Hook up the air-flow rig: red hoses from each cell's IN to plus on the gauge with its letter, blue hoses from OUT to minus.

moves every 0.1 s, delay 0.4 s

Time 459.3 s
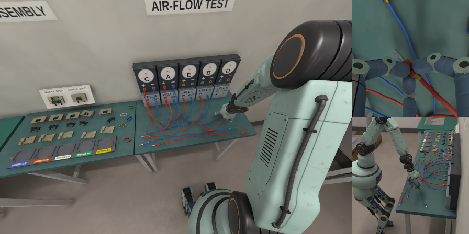C554 R580653370511590542455542421009t500490630i513505633m487505633e559523302 E490554

R480469521510487506500
R484471533511487506500
R486476540510488505500
R488481546510489504500
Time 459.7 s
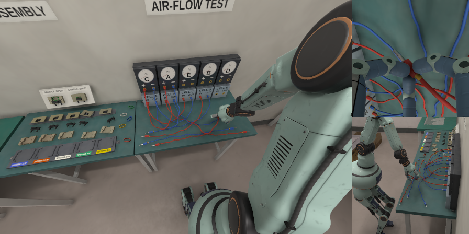C554 R566643364490588546466541415009t500490630i513505633m487505633e558515291 E490554

R488485550510489503500t500500501
R490490551509492502500m514498490
R491494551508495501500
R492500546506496500500
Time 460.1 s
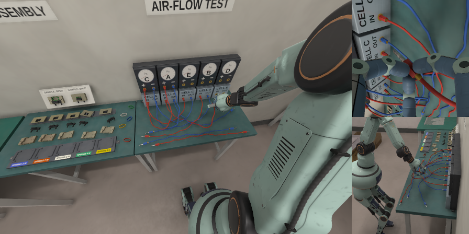C554 R558631379475579556479552417009t500490630i513505633m487505633e557515290 E490554

R492504540505497499500
R495506531504499500500t500500501i486498490
R497505522503499500500
R498503511
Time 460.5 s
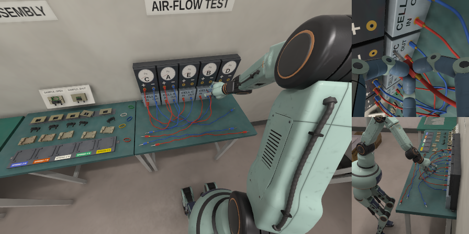C554 R554627400467572561487561422009t500489631i513505633m488505633e559521300 E490554

hold
hold
R500500500
hold
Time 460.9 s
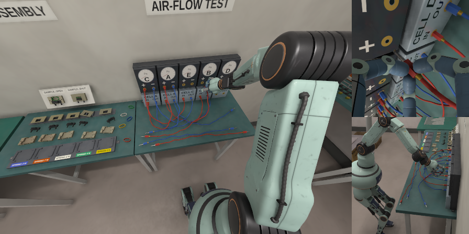C554 R552629412465569563490564424010t500489631i513505633m488505633e559528308 E490554

hold
hold
hold
hold
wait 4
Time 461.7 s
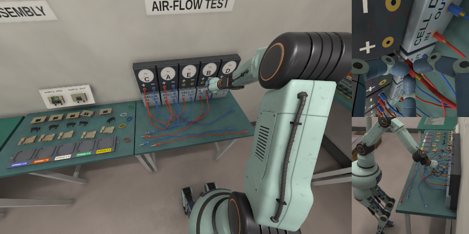C554 R552629412465569563489564424010t500489631i513505633m488505633e559529309 E490554

hold
R500500504500500502500i485497489
R500501508499500504500
R500501510498499504500
R499500510498499504500
R499500507498499503500
R499500505
R500500505500500500500
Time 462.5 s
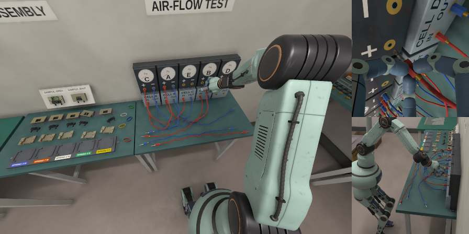C554 R551630415463568563487563424010t500489631i513505633m488505633e560530310 E490554

R499501505501500500500
R499500504505501504500
R500500503509501508500
R501500502511502509500
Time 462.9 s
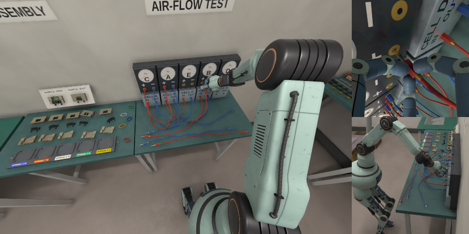C554 R551629418460568561486561422010t500489631i513505633m488505633e561533313 E490554

R501500502512504508500i485498489
R500500502513505506500t500504496i489496493m511495493
R499500502514506503500
R499499503513507501500
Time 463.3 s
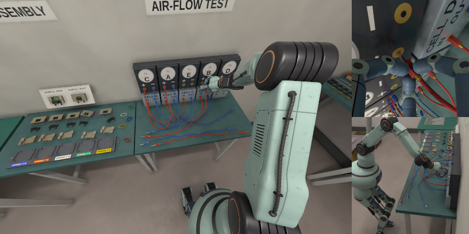C554 R551630419455560567481566428010t500489632i513505633m488506633e562535314 E490554

R500499503509505500500t500501499
hold
hold
R500500500
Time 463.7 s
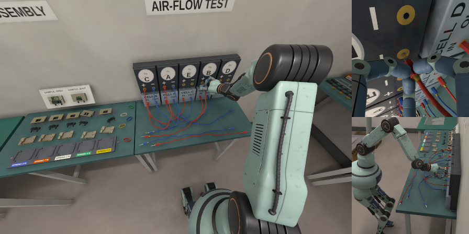C554 R550630420457543579471577442008t500492629i513505632m487505633e563537316 E490554

hold
R500500501
hold
hold
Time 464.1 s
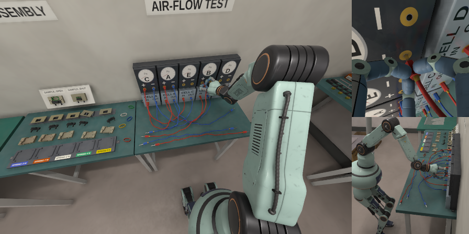C554 R550630420460539583470580448007t500493628i513505632m487504633e562537316 E490554

R499499503502502500500
R499499504504504500500
R499499504
R499499505m512497492
R499499506
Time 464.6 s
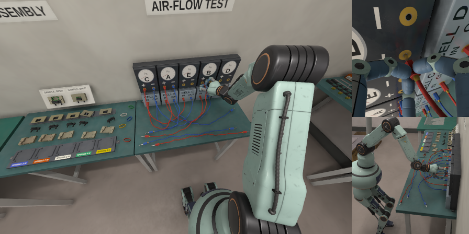C554 R551630420460538583470580448007t500492628i513505632m487504633e562537316 E490554

R498499507
R498499508
R499499508
R499499506
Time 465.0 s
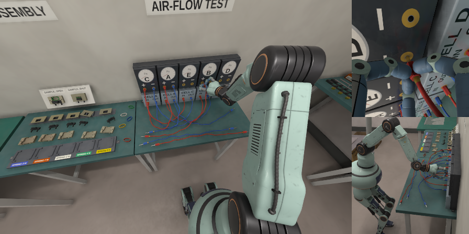C554 R550629421462536585468581452008t500493628i513505632m487505633e561538317 E490554

hold
hold
Rt500502499i487495491m513495491
R500499504t500505497i483492487m518492487
